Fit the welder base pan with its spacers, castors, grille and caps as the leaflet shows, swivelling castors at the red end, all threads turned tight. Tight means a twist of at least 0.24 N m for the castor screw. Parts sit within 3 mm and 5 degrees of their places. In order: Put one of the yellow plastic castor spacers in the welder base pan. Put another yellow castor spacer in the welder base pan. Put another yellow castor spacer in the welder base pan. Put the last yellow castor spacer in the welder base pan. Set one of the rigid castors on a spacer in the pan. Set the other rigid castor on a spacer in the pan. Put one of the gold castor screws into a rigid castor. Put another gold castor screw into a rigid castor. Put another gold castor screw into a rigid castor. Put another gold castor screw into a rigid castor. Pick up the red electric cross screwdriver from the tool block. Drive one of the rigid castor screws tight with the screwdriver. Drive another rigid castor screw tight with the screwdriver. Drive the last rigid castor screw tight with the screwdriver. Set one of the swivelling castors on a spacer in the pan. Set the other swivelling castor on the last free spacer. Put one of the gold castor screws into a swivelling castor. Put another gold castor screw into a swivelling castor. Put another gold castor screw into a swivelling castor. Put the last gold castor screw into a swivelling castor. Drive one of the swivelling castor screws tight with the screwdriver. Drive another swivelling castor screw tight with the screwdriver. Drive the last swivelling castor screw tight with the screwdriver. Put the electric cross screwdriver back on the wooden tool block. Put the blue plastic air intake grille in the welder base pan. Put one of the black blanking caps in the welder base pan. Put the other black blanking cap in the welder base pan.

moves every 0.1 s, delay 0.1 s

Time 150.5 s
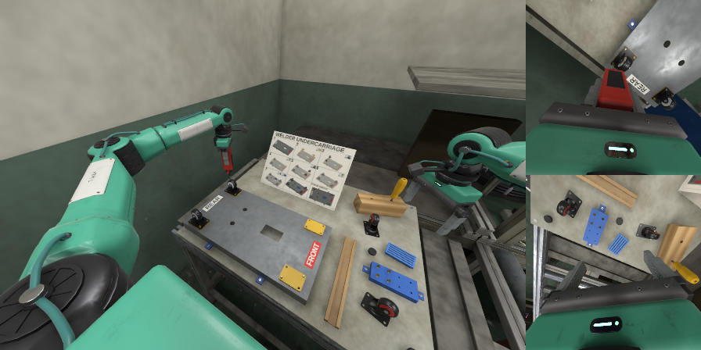C536 R613601335500600500491500600110e644549250 L458615426499600500499500400042e400567355

hold
hold
L499512502
hold
hold
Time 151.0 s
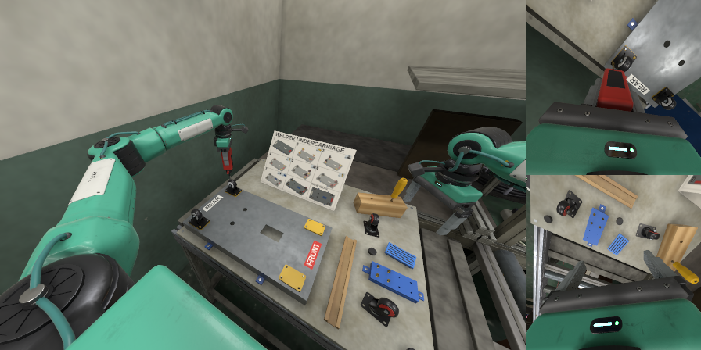C536 R613601335500600500491500600110e644549250 L458615426499600500499500400042e400567355

L500512502
hold
L499512502
hold
hold
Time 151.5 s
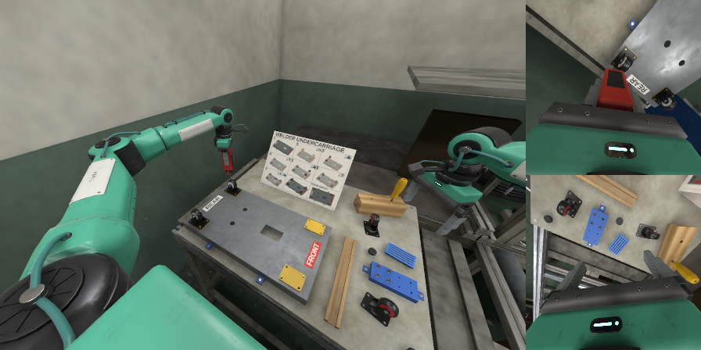C536 R613601335500600500491500600110e644549250 L458615427499600500499500400042e401568355

hold
L499511501
L499512501
hold
hold
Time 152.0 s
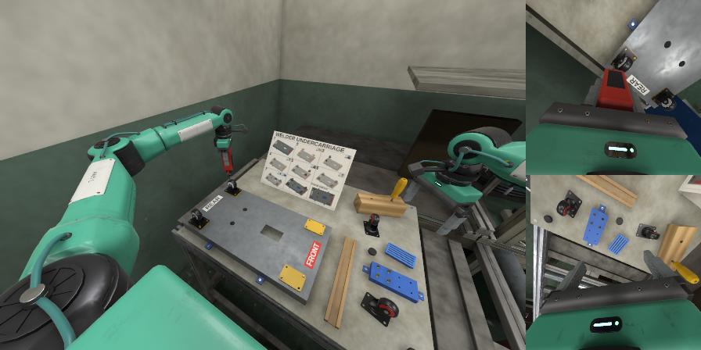C536 R613601335500600500491500600110e644549250 L458616426499600500500500400042e400568355

hold
hold
hold
L499507502499500500500
L499500502499498500500
L499487502
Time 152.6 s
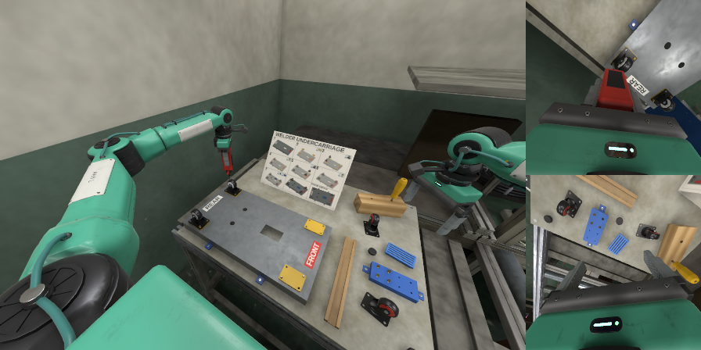C536 R613601335500600500491500600110e644549249 L458616426500600500502500400042e400568355

L500470501
L500453500
L499450498
L493459489
L485472477500501500500e478490487
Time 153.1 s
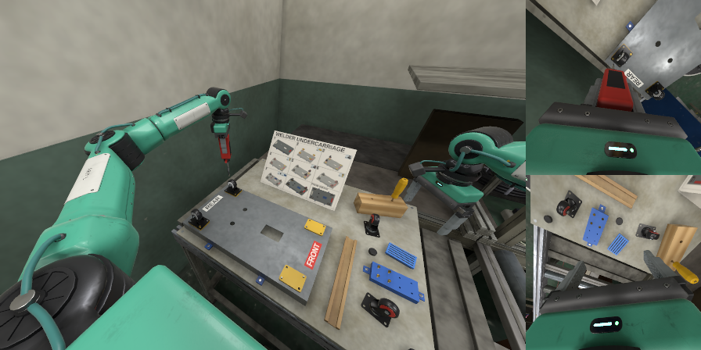C536 R613601335500600500491500600110e644549249 L457599425499600500503500400042e401563355

L478487467e467496480
L474496461500501500500e463499475
L473502458
L474503458499501500500
L474501458
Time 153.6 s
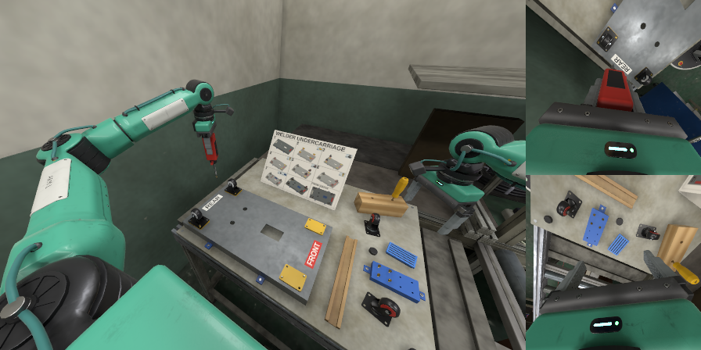C536 R613600335500600500491500600110e644549249 L446591406499600501502501400042e385561344

L473502458499501500500
L473502458499501500500
L474504458499501500500
L477512462499502500500
L481522469
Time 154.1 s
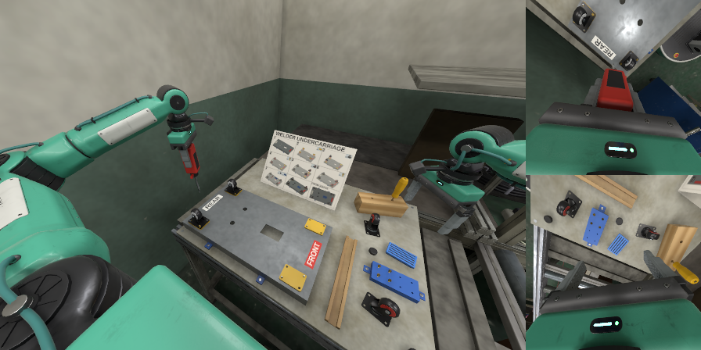C536 R613600335500600500491500600110e644548249 L433592384499600501500501400042e369564327

L488534483
L495541495
L499538501
L500530502
L500517501
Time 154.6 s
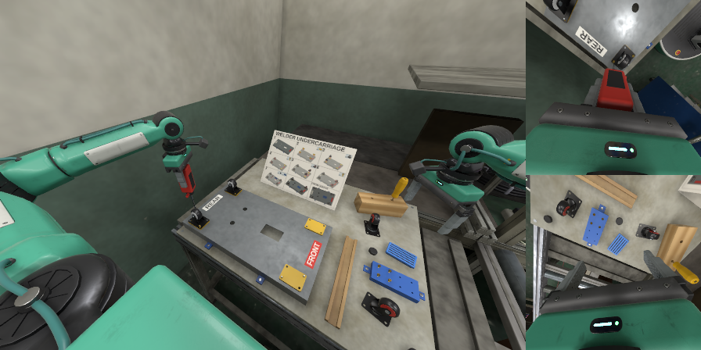C536 R613600335500600500491500600110e644549249 L429609377499600500499500400042e361565316

hold
hold
hold
L500504501
L500507501
hold
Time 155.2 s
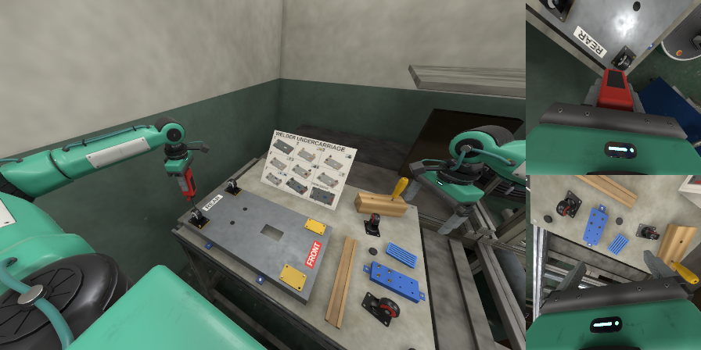C536 R613600335500600500491500600110e644549249 L429611377499600500498500400042e361565316

hold
hold
L500502501
L500505501
L499508501
L500508502
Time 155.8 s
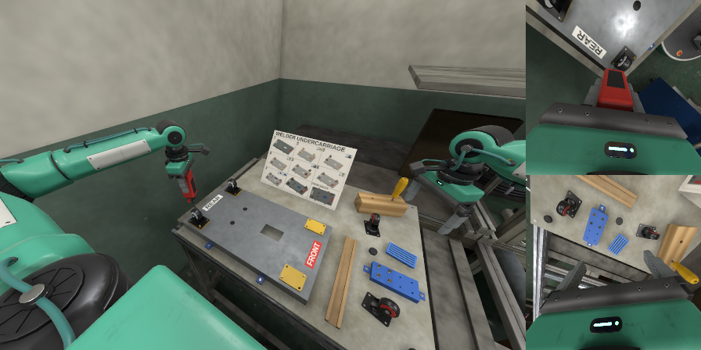C536 R613600335500600500491500600110e644549249 L429613377499600500498500400042e361565316

L500510502
hold
L499510502
hold
hold
